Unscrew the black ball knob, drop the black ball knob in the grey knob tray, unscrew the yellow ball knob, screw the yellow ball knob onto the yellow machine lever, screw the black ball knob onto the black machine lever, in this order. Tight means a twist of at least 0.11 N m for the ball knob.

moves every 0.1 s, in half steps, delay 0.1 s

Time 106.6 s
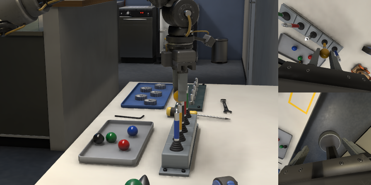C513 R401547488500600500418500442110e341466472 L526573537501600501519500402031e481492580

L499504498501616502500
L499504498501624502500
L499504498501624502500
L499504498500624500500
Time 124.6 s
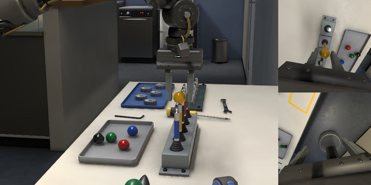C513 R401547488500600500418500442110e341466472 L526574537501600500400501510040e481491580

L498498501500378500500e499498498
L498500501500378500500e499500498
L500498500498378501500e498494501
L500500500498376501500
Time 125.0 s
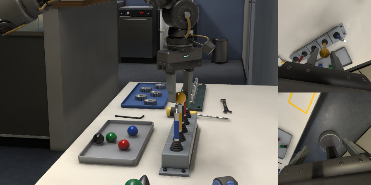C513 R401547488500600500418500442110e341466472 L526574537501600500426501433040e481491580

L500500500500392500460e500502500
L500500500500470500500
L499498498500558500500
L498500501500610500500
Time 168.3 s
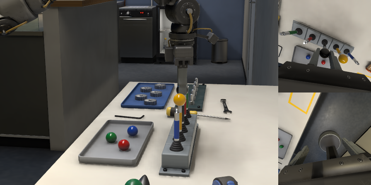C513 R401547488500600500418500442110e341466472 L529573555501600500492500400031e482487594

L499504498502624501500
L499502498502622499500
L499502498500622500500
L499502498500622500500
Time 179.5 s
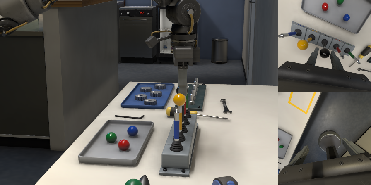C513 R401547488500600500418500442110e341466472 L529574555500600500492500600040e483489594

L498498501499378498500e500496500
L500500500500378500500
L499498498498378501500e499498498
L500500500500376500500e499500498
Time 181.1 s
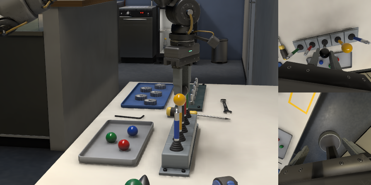C513 R401547488500600500418500442110e341466472 L529574555501600500435501424031e482488594

L499500498502622499500
L499500498502622499500
L499500498502622499500
L499500498500622500500
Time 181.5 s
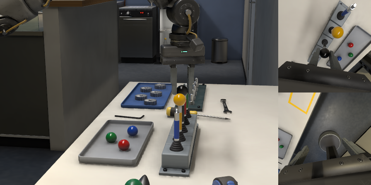C513 R401547488500600500418500442110e341466472 L529574555501600500400501498031e480483592

L498500499500624500500
L498500499500622500500
L498500499502622499500
L498500499502622499500e495492489
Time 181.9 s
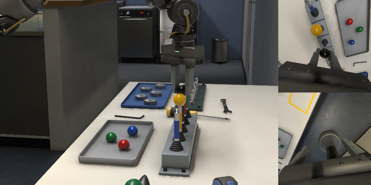C513 R401547488500600500418500442110e341466472 L529574555501600500431501573031e477479589

L498500499502622501500e499500498
L498500499501624502500e502502499
L498500499501624502500e499500498
L498500499500622500500e499500498
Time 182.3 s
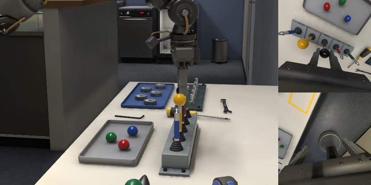C513 R402547488500600500418500442110e341466472 L529574555501600500508500600031e476478588

L498500499500622500500e501500502
L498500499500622500500e500500500
L498500501502624501500e502504501
L498500501502622501500
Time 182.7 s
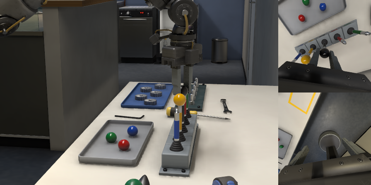C513 R402547488500600500418500442110e341466472 L529574555501600500580499560031e476478588

L498500501500622500500e499498498
L498500499500622500500e501500502
L498500501500622500500e504504505
L498500501501620502500
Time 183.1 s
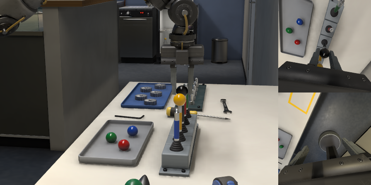C513 R401547488500600500418500442110e341466472 L529574555501600500598499481031e476477588

L498500501501622502500
L500500500502624499500e488486481
L500500500502616499500
L500498500502576499500
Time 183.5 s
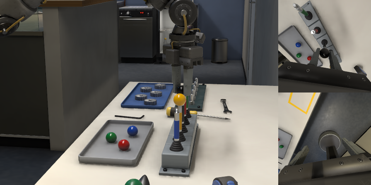C513 R401547488500600500418500442110e341466472 L529574555501600500552500415031e475476586

L500498500501532502500
hold
hold
hold
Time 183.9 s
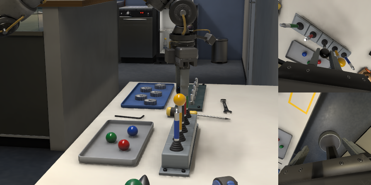C513 R402547488500600500418500442110e341466472 L529574555500600500520500402031e474475584

hold
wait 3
L499496498501454498515
L499496498499408498509
L499498498500380500500
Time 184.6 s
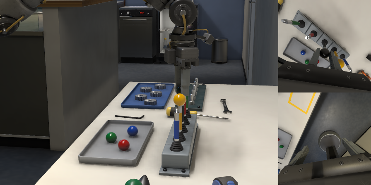C513 R401547488500600500418500442110e341466472 L529574554501600500538500408037e474475584

L499500502500376500500
L499502502500376500500
L500500500500378500500e516522524
L500500500500380500500
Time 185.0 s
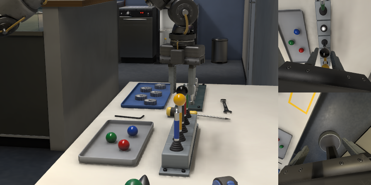C513 R401547488500600500418500442110e341466472 L529574555501600500594500467040e476478588

L498500501500378500500
L498500501499378498500
L499500498499378498500
L500498500500378500500
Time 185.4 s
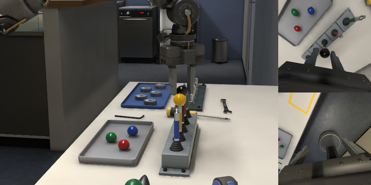C513 R401547488500600500418500442110e341466472 L529574555501600500588499548040e479482592

L500500500500378500500
L500500500498378501500
L498500501500378500500e512528513
L498500501500380500500
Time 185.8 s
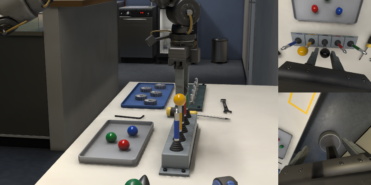C513 R401547488500600500418500442110e341466472 L529574555500600500523500597040e481486594

L500500500500378500500e504512505
L500500500499378498500e500498500
L500498500500378500500
L498498499500378500500e499500498
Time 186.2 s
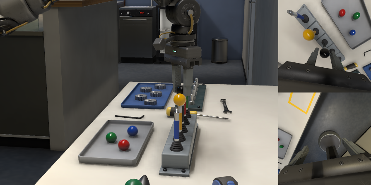C513 R402547488500600500418500442110e341466472 L529574555501600500443500582040e483489595

L500500500500378500500e497496497
L500500500500378500500
L500498500499378498500e501502502
L498500501499378498500e501500502
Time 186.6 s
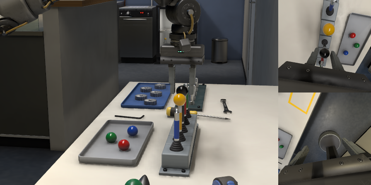C513 R401547488500600500418500442110e341466472 L529574555500600500401500513040e483489594

L498500501498378501500e498494501
L500500500498378501500
L500498500500378500500e499500498
L500500500500378500500
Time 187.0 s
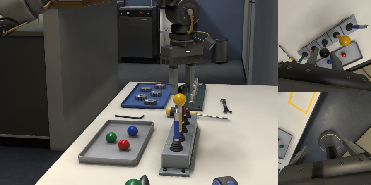C513 R401547488500600500418500442110e341466472 L529574555501600500424501435040e483489595

L500500500500394500460e501502502
L498500501500470500500
L498498499500556500500
L498498499500610500500
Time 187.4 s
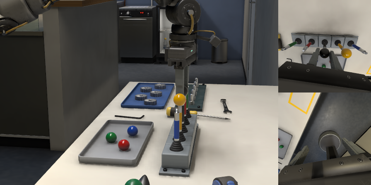C513 R402547488500600500418500442110e341466472 L529574555500600501460501409032e483489595

L499498498500622500500
L499498498500624500500
L499498498500622500500
L498498499502624499500
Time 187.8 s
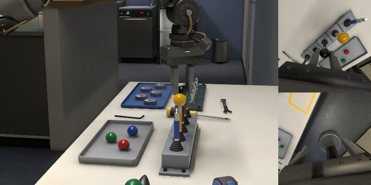C513 R401547488500600500418500442110e341466472 L529574555501600500406501467031e481485593

L498498499502622499500
L498498499502624499500
L498498499501622502500
L498498499501622502500
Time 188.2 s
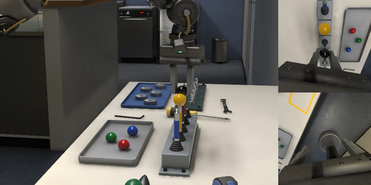C513 R401547488500600500418500442110e341466472 L529574555501600500413501548031e479481591

L498498499500622500500
L498498499502622499500e493492492
L498498499502622499500
L498498499501622502500e499502498
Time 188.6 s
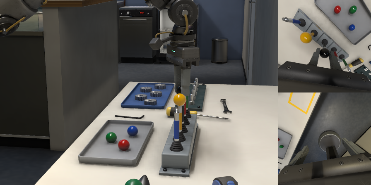C513 R401547488500600500418500442110e341466472 L529574555501600500477500597031e477478588

L498498499501622502500e500502500
L498498499500622500500e502502501
L498498499500622500500e500498500
L498498499500622500500e502502499
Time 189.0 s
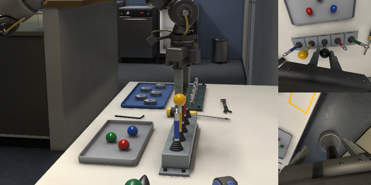C513 R402547488500600500418500442110e341466472 L529574555500600500557500582031e476478588

L498498499502622499500e499500498
L498498499500622500500e500500500
L498498499500622500500e500500500
L498498499500622500500e500500500
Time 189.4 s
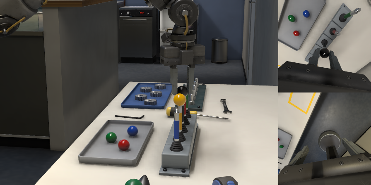C513 R402547488500600500418500442110e341466472 L529574555501600500599499513031e476478588

L498498499500622500500e501500498
L498498499500622500500e498496494
L498498499502622499500
L498498499502624499500
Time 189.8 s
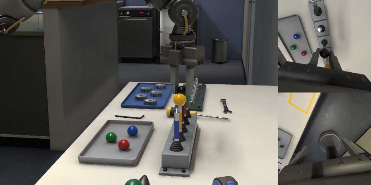C513 R402547488500600500418500442110e341466472 L529574555501600500576499435031e476477588

L498498499502616501500
L498498499501576502500
L498498499501532502500
hold
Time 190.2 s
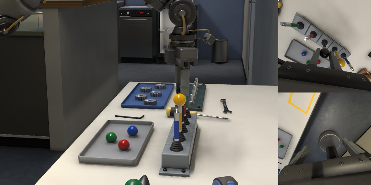C513 R402547488500600500418500442110e341466472 L529574555501600500521500402031e474475584

hold
L498498501500452500514
L498498499500406500509e515514523
L500498500500378500500
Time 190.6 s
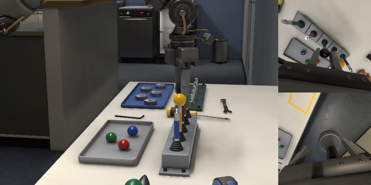C513 R401547488500600500418500442110e341466472 L529574555500600500538500407040e474475584

L500500500500376500500
L501502502500376500500
L500500500499376498500
L500500500500378500500
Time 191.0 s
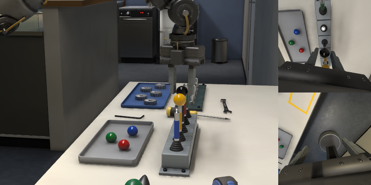C513 R402547488500600500418500442110e341466472 L529574555500600500594500467040e477478588

L500500500500378500500
L500500500500378500500
L500500500499376498500e513526517
L498500501500378500500
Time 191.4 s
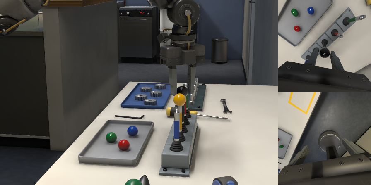C513 R401547488500600500418500442110e341466472 L529574554500600500588499547040e479482591

L498500501500378500500
L500498500500378500500
L500500500499378498500
L500500500500378500500
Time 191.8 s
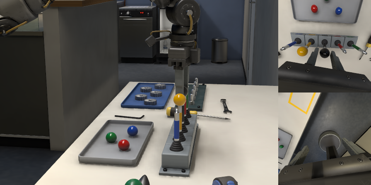C513 R401547488500600500418500442110e341466472 L529574555500600500523500597040e482487594

L500500500500378500500
L499500498500378500500e501504502
L498500501499378498500
L498498499500378500500e497496503
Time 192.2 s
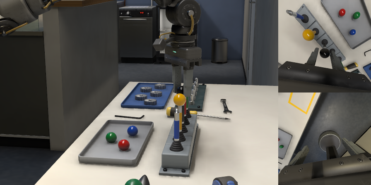C513 R402547488500600500418500442110e341466472 L529574555501600500443500582040e483490595

L498498501498378501500e499496498
L500498500500378500500
L500500500500378500500e500500500
L500500500500378500500e498496499
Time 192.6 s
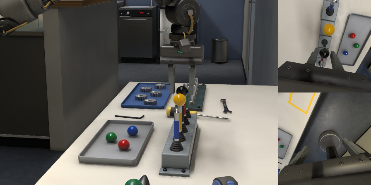C513 R401547488500600500418500442110e341466472 L529574555500600501401500513040e483490595

L500500500499378498500
L500498500499378498500e501502502
L500500500498376501500e498496501
L500500500498378501500
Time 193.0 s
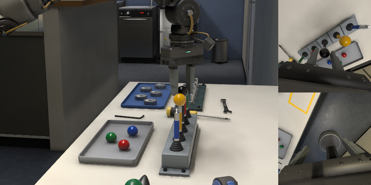C513 R401547488500600500418500442110e341466472 L529574555501600501424501435040e483490595

L498500501500394500460e500500500
L498500501500470500500
L498498501500556500500
L500498500500608500500
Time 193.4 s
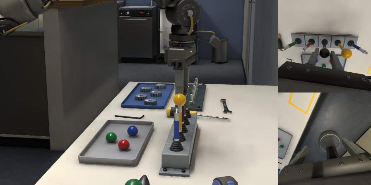C513 R401547488500600500418500442110e341466472 L529574555500600500460501408032e483489595

L499498498500622500500
L499498498500624500500
L499498498500624500500
L499498498502624499500
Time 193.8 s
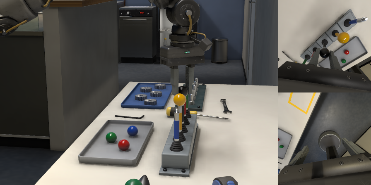C513 R401547488500600500418500442110e341466472 L529574555500600500406500467031e481485593

L499498498502624499500
L499498498502622499500
L498498499500622500500
L498498499500622500500
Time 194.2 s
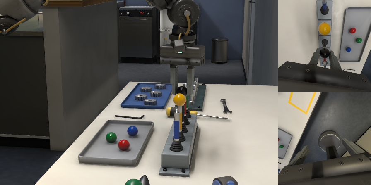C513 R401547488500600500418500442110e341466472 L529574555501600500413500549031e478481590

L498498499500622500500e490486486
L498498499502622499500e495494491
L498498499502622499500e499500498
L498498499501620502500e502502499
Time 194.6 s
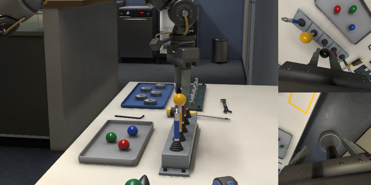C513 R401547488500600500418500442110e341466472 L529575555501600500477500597031e476478588

L498498499501622502500e502502499
L498498499501624502500e499498498
L498498499500624500500e499498498
L498498499500624500500e499498498
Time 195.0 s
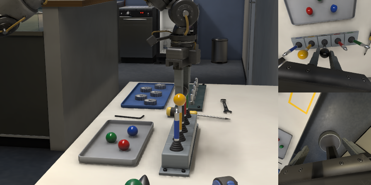C513 R402547488500600500418500442110e341466472 L529575555500600500557500582031e477478588

L498498499500622500500e500500500
L498498501500622500500e500500500
L498498501500622500500e501502502
L498498501502622499500e500500500
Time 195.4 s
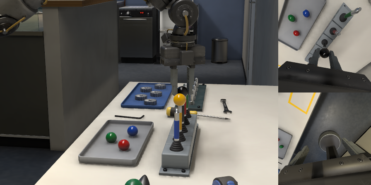C513 R402547488500600500418500442110e341466472 L529575555500600500599500513031e476478588

L498498501502622499500e500500500
L498498501500622500500e499498498
L500498500500622500500
L500498500500622500500
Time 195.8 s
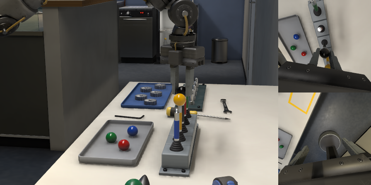C513 R401547488500600500418500442110e341466472 L529575555501600500575500434031e476478588

L500498500502614499500
L500498500502576499500
L500498500500532500500
hold
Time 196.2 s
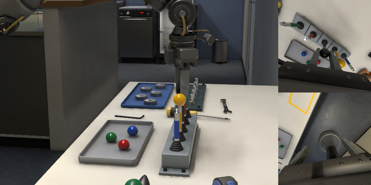C513 R401547488500600500418500442110e341466472 L529575555501600500522500402031e474475584

hold
L500498500500454500515e508510512
L500498500500406500509
L500498500500380500500
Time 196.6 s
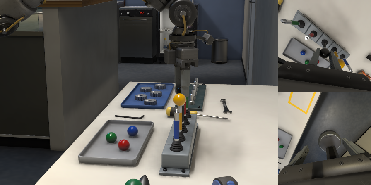C513 R401547488500600500418500442110e341466472 L529575555501600500538500407031e474476585

L500498500500376500500
L498500501500378500500
L498500499499378498500
L498500499499378498500e517524520
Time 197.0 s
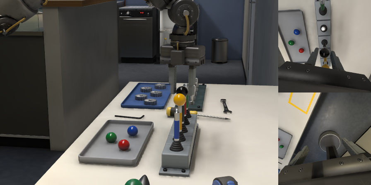C513 R401547488500600500418500442110e341466472 L529574555500600500594500466040e477479588

L500500500500376500500
L501500502498378501500
L500500500498378501500
L498500501500378500500
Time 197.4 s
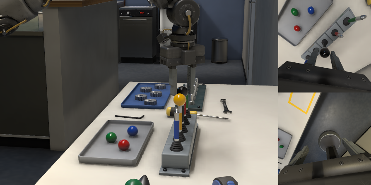C513 R401547488500600500418500442110e341466472 L529574555500600500588500548040e480484592

L500500500500376500500
L500500500500378500500
L500500500500378500500
L498500501500380500500
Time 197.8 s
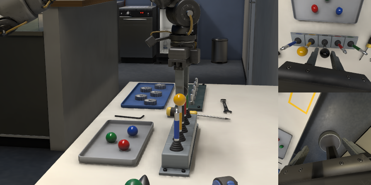C513 R401547488500600500418500442110e341466472 L529575555500600500523500597040e482488594

L498500501500378500500e503506503
L500500500500378500500
L500498500500378500500e499498498
L500500500500378500500
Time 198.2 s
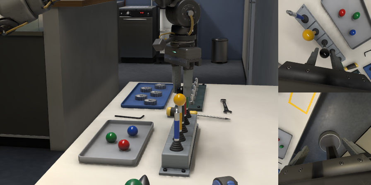C513 R401547488500600500418500442110e341466472 L529575555500600500444500583040e483490595

L498498499500378500500e498498501
L500500500500376500500e498496499
L500498500500378500500
L500498500499378498500e500500500
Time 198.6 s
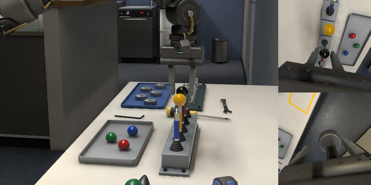C513 R401547488500600500418500442110e341466472 L529575555500600500401500513040e483490595

L498500501499378498500e500498500
L498500501500378500500
L500500500498378501500e500500500
L500500500498376501500e498494499
